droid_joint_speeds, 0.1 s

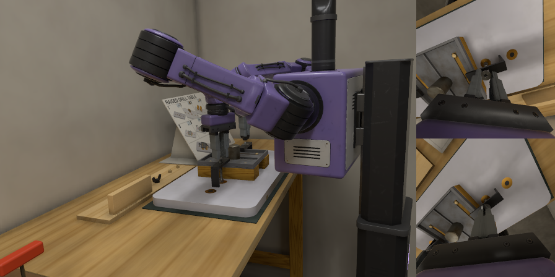R joints 116 56 78 130 -40 -106 -53, 370 -159 132, 0 1 -100, -36 -93 -1, 3. L joints 125 39 69 132 -41 -89 89, 332 87 115, 0 0 -100, 37 93 0, 21. Torso joints 706. Base. Camera -186 945 363, 54 -82 -20, -84 -54 -6

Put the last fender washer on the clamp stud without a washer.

[0.00, 0.00, 0.00, 0.00, 0.00, 0.00, 0.00, 1.00, -0.06, -0.01, -0.06, 0.01, -0.13, 0.07, -0.01, 1.00, 0.000, 0.000, 0.000, 0.00]
